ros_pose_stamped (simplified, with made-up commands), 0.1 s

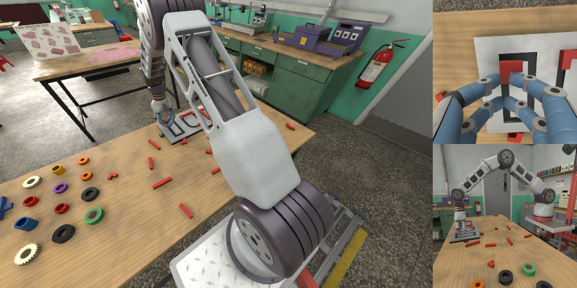R 936 -20 54, 2 -1 -100, -1 -100 1, 8, tips 18 -11 146, 18 13 146, -18 4 146, -18 -7 146. Base. Head -36 47. Camera 270 143 574, 55 -40 -74, -59 -81 0
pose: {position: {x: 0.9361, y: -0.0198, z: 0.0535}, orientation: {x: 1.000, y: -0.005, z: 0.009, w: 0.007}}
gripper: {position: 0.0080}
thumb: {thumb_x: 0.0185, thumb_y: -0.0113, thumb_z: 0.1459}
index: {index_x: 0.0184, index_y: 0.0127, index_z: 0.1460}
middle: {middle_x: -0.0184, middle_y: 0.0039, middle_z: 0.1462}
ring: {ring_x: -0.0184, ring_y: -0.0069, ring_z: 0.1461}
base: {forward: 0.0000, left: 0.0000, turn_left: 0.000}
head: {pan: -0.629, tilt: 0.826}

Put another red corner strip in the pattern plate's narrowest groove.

pose: {position: {x: 0.9421, y: -0.0203, z: 0.0495}, orientation: {x: 1.000, y: 0.008, z: 0.015, w: 0.006}}
gripper: {position: 0.0000}
thumb: {thumb_x: 0.0185, thumb_y: -0.0017, thumb_z: 0.1417}
index: {index_x: 0.0184, index_y: -0.0032, index_z: 0.1395}
middle: {middle_x: -0.0184, middle_y: -0.0113, middle_z: 0.1383}
ring: {ring_x: -0.0184, ring_y: 0.0086, ring_z: 0.1387}
base: {forward: 0.0001, left: 0.0001, turn_left: 0.000}
head: {pan: -0.627, tilt: 0.826}
